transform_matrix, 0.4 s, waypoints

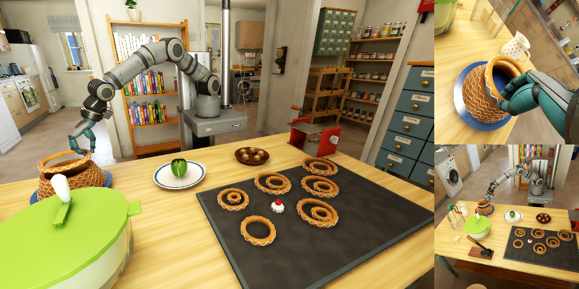R 297 -535 137, -2 10 -99, 18 -98 -10, 8, tips 13 29 104, 18 50 105, 3 52 105. Base. Camera 1023 -360 433, -84 36 -41, 39 92 -1
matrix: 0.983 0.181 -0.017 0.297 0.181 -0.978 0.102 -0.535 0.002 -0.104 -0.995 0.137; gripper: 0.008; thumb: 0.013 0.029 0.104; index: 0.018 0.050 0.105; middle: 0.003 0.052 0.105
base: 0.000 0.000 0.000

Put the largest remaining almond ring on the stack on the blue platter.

matrix: 0.986 0.169 -0.016 0.295 0.170 -0.980 0.103 -0.540 0.002 -0.105 -0.995 0.134; gripper: 0.000; thumb: 0.015 0.046 0.097; index: 0.017 0.037 0.100; middle: 0.004 0.046 0.102
